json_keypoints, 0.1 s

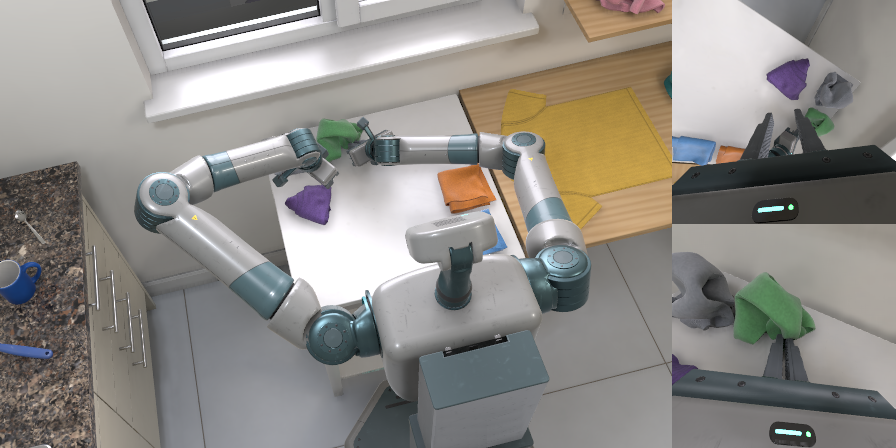R 788 44 797, 68 23 -70, 33 -95 0, 5. L 573 171 981, 31 -15 -94, 79 58 17, 40. Base. Camera -530 254 2536, 52 -5 -85, -22 -97 -8
{"right": {"points": [706.2, 16.4, 880.4, 783.7, 56.3, 797.0, 791.9, 32.4, 797.0]}, "left": {"points": [535.9, 188.7, 1093.6, 597.2, 188.4, 986.2, 549.8, 153.5, 975.9]}, "base": [0.0, 0.0, 0.000]}

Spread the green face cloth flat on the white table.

{"right": {"points": [704.4, 15.0, 880.3, 781.7, 54.8, 796.7, 789.8, 31.3, 796.8]}, "left": {"points": [536.2, 188.8, 1093.5, 599.4, 189.9, 986.5, 548.0, 152.1, 975.3]}, "base": [-0.1, 0.0, 0.000]}
